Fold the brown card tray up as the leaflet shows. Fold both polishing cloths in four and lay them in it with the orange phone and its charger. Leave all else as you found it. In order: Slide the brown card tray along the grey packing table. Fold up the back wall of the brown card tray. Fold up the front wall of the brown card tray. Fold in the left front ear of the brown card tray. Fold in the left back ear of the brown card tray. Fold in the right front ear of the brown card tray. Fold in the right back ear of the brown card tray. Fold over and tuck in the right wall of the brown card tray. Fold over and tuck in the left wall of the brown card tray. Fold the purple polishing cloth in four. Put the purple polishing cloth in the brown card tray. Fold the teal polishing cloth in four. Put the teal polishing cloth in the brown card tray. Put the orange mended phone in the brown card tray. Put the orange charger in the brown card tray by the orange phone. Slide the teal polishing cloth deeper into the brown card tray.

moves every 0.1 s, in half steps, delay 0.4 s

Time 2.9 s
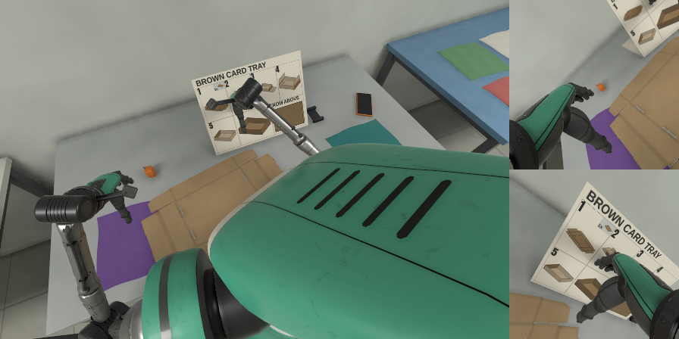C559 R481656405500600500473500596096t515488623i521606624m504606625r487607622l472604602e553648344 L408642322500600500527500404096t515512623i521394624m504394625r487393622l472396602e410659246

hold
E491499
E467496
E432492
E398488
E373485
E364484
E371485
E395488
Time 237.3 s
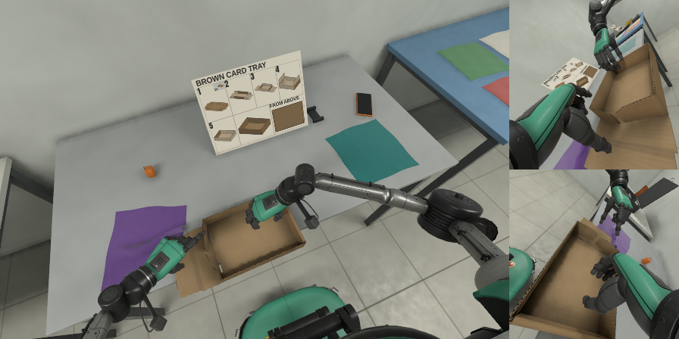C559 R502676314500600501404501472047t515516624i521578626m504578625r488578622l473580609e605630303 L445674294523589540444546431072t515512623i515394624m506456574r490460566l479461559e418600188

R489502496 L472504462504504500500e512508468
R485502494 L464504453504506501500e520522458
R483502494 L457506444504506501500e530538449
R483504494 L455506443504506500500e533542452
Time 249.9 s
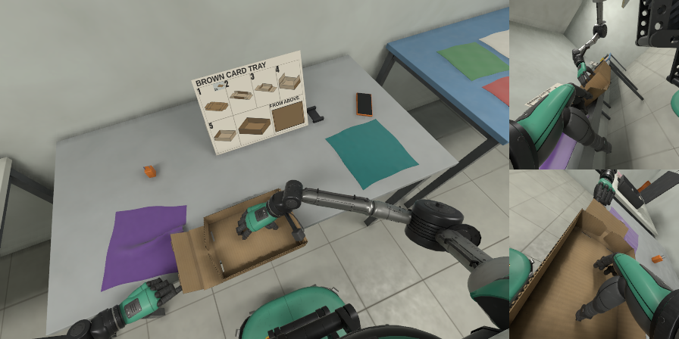C559 R496690312500600500404500474096t517488623i521605624m504609624r487600622l472600604e599636299 L431694268543581539426557464070t515512623i515399625m506456574r490460566l479461559e433631185

R478472485496496511500m500503500
R471472481494494515500
R470472478494494517500
R470472478494494517500
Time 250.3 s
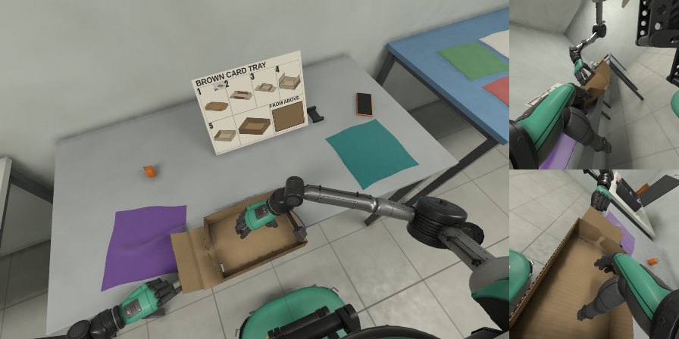C559 R495684311498600500404498472096t515490623i521606624m504605626r487606622l472601604e599634300 L431694268543581539426557464070t515512623i515399625m506456574r490460566l479461559e433631185

R473476481496494516500 Li500496499
R485486490
hold
R500498500
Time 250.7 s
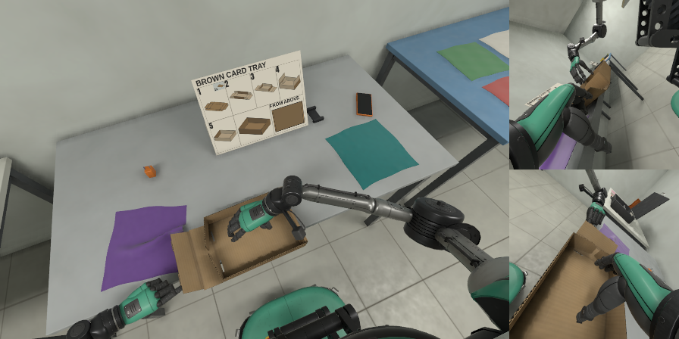C559 R488678307487599496406487469096t515488623i521606624m504606625r487606622l472601604e598636300 L431694268543581539426557464070t515512623i515398625m506456574r490460566l479461559e433631185

hold
hold
hold
hold
Rt500496499i500505498m500503499r500501499
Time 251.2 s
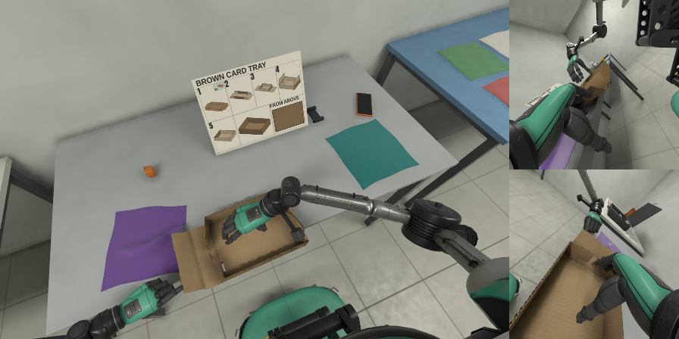C559 R486676305484599495407483467096t515488623i521606624m504606625r487606622l472601604e597636299 L431694268543581539426557464071t515512623i515395624m506456574r490460566l479461559e433631185

Rt500488494i500514492m500510494r500507496l499506496
Rt499482489i500518489m500514491r500511493l499511493
Rt499481486i500517487m500520485r500519487l498519485
Rt501487489i500514488r500514490l498519483
Rt500493494i500505493m500510492l498512488
Rt498498497i500504495r500507494
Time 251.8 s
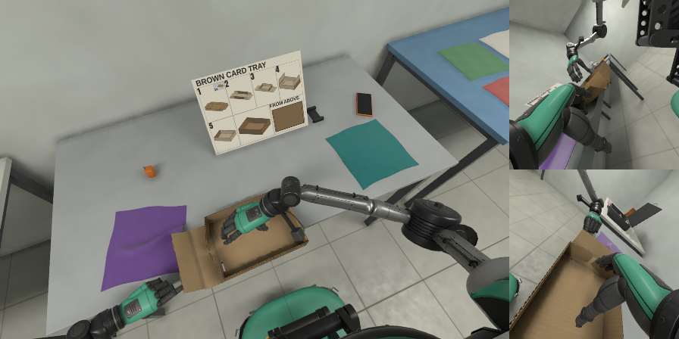C559 R486676305484599495407483467096t515476617i521616620m504615620r487612618l472604602e597636299 L431694268543581539426557464071t515512623i515395624m506456574r490460566l479461559e433631185

Rl499504496
Rt500500499
Rt502500500l499504495
R500500500
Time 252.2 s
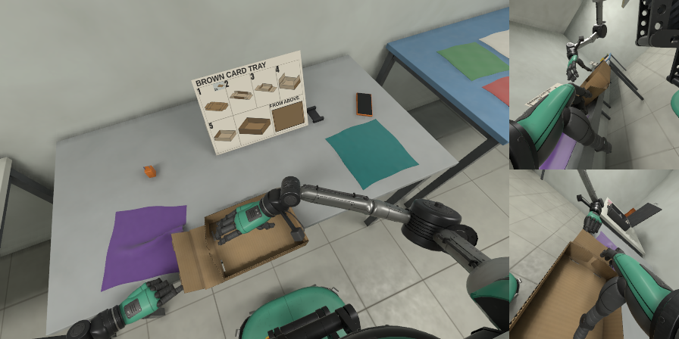C559 R486676305484599495407483467096t514464607i521629608m504630608r487629606l471621589e597636299 L431694268543581539426557464071t515512623i515395624m506456574r490460566l479461559e433631185

hold
hold
hold
R486506491508498503500
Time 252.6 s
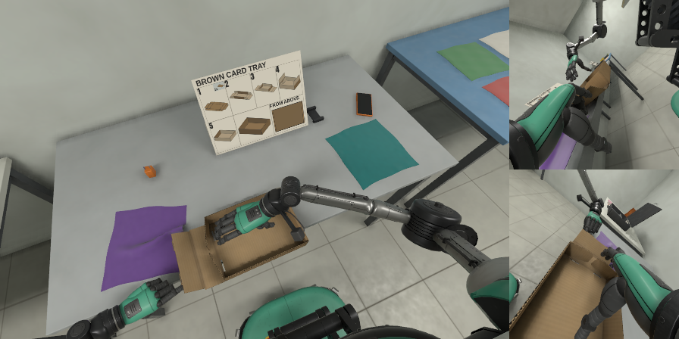C559 R486676305484599495407483468096t515464607i521630607m504630608r487631604l469625583e597636299 L431694268543581539426557464071t515512623i515395624m506456574r490460566l479461559e433631185

R472512483515498506500
R458516476521498508500
R454518474524496509500e476508495
R456518475524496509500
R465516479521498508500
R479516488512498507500
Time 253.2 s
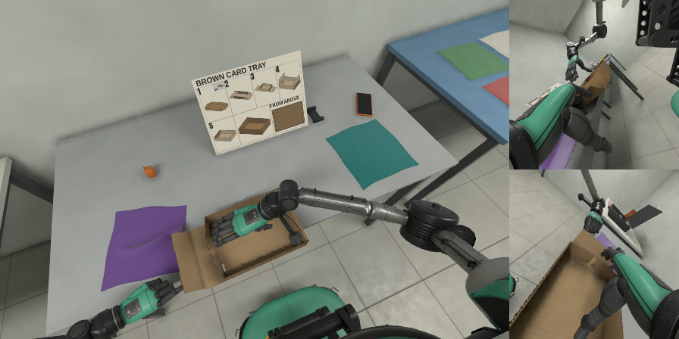C559 R483678304481598501408483466096t515464607i521630607m504630608r487631604l469625583e594637298 L431694268543581539426557464071t515512623i515395624m506456574r490460566l479461559e433631185

R493520495
R500526500
R501530498
R500532500
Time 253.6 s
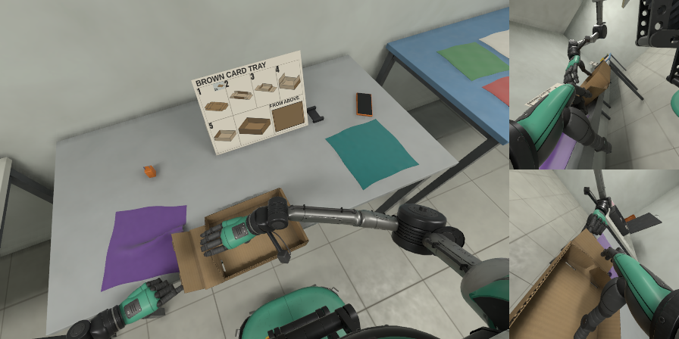C559 R474681299475596516410483461096t515464607i521630607m504630608r487631604l469625583e590639297 L431694268543581539426557464071t515512623i515395624m506456574r490460566l479461559e432631184

R502532501
R502528501
R502524501
R500514500
